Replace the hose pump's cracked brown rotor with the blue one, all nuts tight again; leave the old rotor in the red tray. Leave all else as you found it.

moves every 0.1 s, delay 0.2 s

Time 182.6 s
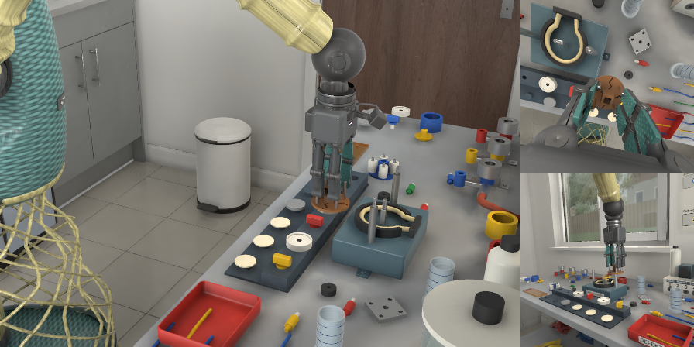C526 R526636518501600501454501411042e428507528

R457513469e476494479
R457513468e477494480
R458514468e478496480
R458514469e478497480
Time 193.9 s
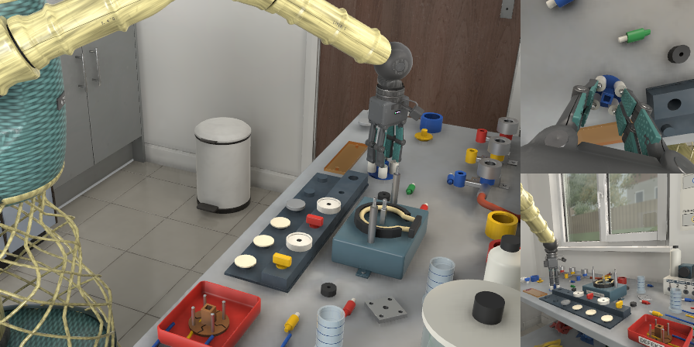C526 R575669625500600500418500443042e470557600

R499468498499495500500
R498455494500494500500
R497449489500494501500
R497450482500493501500
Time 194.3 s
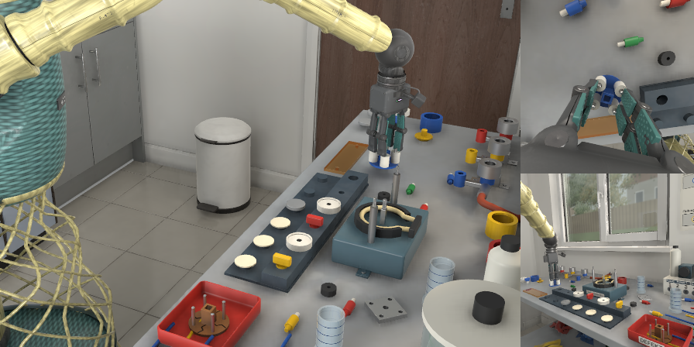C526 R574657623500600500421500438042e467550598

R495455475500493500500
R493461466500494500500
R492467460500494500500
R492476454500494501500
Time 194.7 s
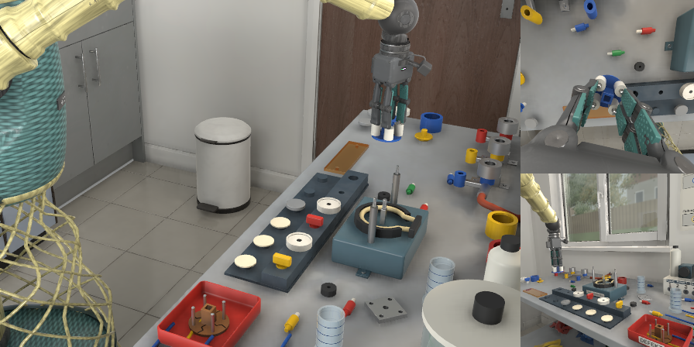C526 R573639615500600500427500432042e463540593

R491484450500494501500
R491490448500493500500e492484464
R490493447500493500500e492486463
R490495447500494500500e492488465
